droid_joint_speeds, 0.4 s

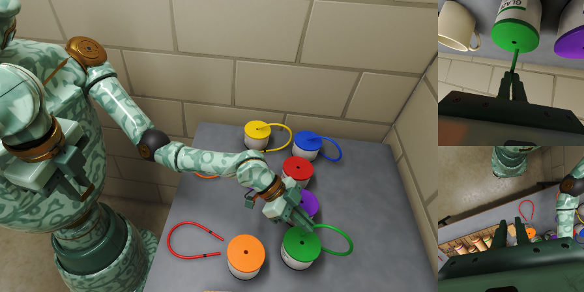R joints 133 38 -92 115 -89 111 -143, 344 -116 398, 0 9 -100, -10 99 9, 18. L joints 57 -18 13 54 152 57 154, 764 110 158, 82 -13 -56, 15 99 -1, 6. Torso joints 365. Camera 677 -288 805, -25 64 -73, 93 37 0

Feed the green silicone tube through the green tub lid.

[0.00, 0.00, 0.00, 0.00, 0.00, 0.00, 0.00, 0.83, 0.08, 0.00, 0.03, -0.19, -0.01, -0.14, 0.08, 1.00, 0.000]
